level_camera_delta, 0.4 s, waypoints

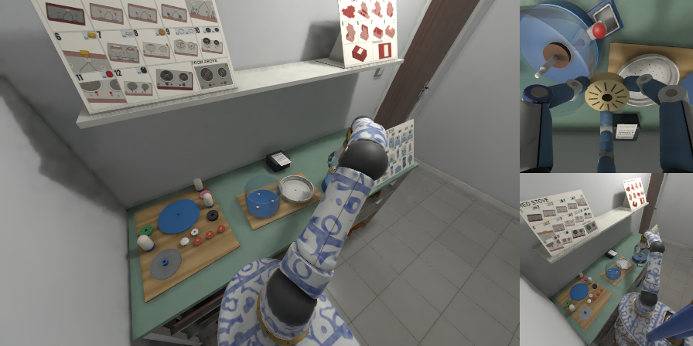R 365 562 613, -6 99 11, -100 -6 -1, 48, tips 0 -31 146, 28 16 146, -29 16 147. Base. Camera 1623, 0 69 73, 100 0 0

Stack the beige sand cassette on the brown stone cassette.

R500500500500500500485t500510497i488495496m514492496 B500424500
